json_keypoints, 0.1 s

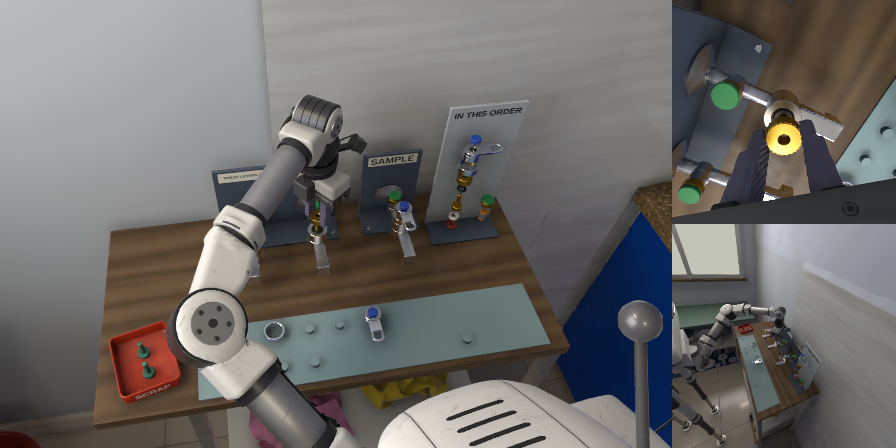R 766 -60 137, 0 -1 -100, -88 -48 0, 27. Base. Camera 115 164 924, 60 -24 -76, -34 -94 3
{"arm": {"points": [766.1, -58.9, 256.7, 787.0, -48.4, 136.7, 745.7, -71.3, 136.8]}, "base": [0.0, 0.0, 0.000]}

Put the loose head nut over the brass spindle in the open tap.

{"arm": {"points": [767.1, -59.0, 250.7, 775.4, -54.9, 130.7, 757.5, -64.8, 130.8]}}
